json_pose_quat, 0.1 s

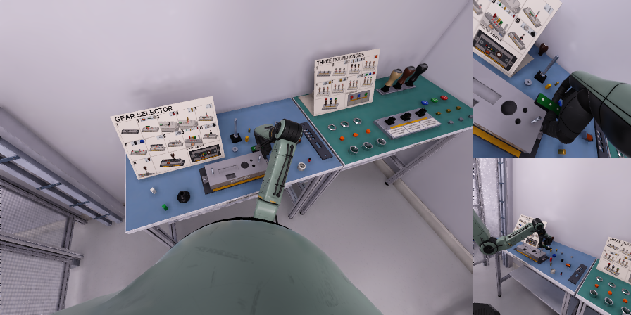R 653 -43 960, 1 -1 -100, 91 42 0, 9, tips 22 36 128, 24 76 130, 8 52 77, -13 50 69. Base. Camera 102 8 1650, 58 6 -81, 11 -99 0
{"arm": {"position": [0.653, -0.043, 0.960], "rotation": [0.005, 0.537, 0.843, -0.001], "gripper": 0.009, "thumb": [0.022, 0.036, 0.128], "index": [0.024, 0.076, 0.130], "middle": [0.008, 0.052, 0.077], "ring": [-0.013, 0.050, 0.069]}, "base": [0.000, 0.000, 0.000]}

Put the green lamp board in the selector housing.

{"arm": {"position": [0.624, 0.009, 0.958], "rotation": [-0.001, 0.541, 0.841, 0.000], "gripper": 0.000, "thumb": [0.023, 0.040, 0.126], "index": [0.025, 0.069, 0.128], "middle": [0.008, 0.054, 0.076], "ring": [-0.013, 0.051, 0.067]}}
